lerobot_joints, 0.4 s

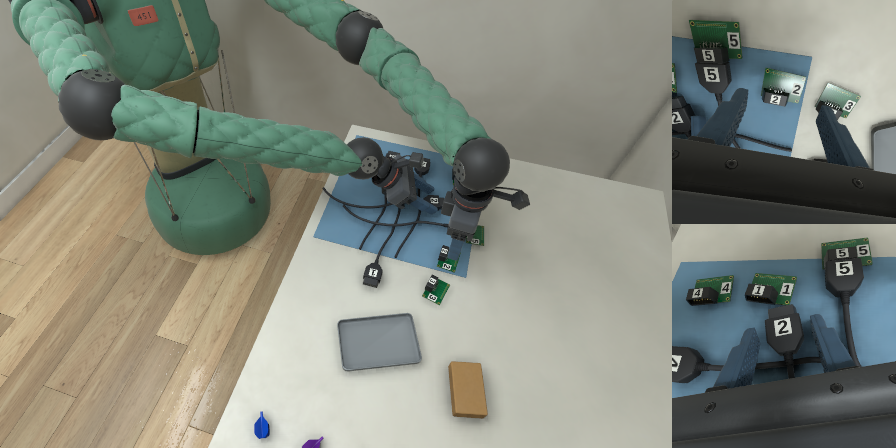R joints 98 7 -115 74 -103 19 32, 970 256 826, 49 62 -62, 79 -62 0, 52. L joints 85 11 -67 33 67 -95 -131, 1110 187 884, 5 1 -100, 50 -86 1, 70. Torso joints 528. Camera 1361 -315 1615, -47 36 -80, 60 80 0
{"right_j1.pos": 97.7, "right_j2.pos": 7.0, "right_j3.pos": -115.2, "right_j4.pos": 74.0, "right_j5.pos": -102.8, "right_j6.pos": 19.3, "right_j7.pos": 32.2, "right_grip.pos": 47, "left_j1.pos": 85.4, "left_j2.pos": 11.3, "left_j3.pos": -66.9, "left_j4.pos": 33.2, "left_j5.pos": 66.8, "left_j6.pos": -95.0, "left_j7.pos": -130.6, "left_grip.pos": 63, "t1.pos": 527.9}

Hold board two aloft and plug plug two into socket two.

{"right_j1.pos": 97.0, "right_j2.pos": 6.5, "right_j3.pos": -115.2, "right_j4.pos": 73.2, "right_j5.pos": -103.1, "right_j6.pos": 19.1, "right_j7.pos": 32.2, "right_grip.pos": 47, "left_j1.pos": 85.4, "left_j2.pos": 11.4, "left_j3.pos": -66.9, "left_j4.pos": 33.3, "left_j5.pos": 66.8, "left_j6.pos": -95.0, "left_j7.pos": -130.5, "left_grip.pos": 63, "t1.pos": 528.0}
